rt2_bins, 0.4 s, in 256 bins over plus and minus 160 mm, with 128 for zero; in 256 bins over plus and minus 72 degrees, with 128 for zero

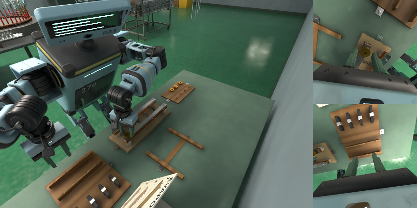R 433 -375 185, 0 0 -100, 0 -100 0, 42. L 462 -112 88, 0 0 -100, -97 -25 0, 41. Base. Camera 881 -410 674, -48 59 -65, 79 62 -2

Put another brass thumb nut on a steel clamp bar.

0 128 128 128 128 128 128 158 119 184 137 128 128 128 159 128 128 128
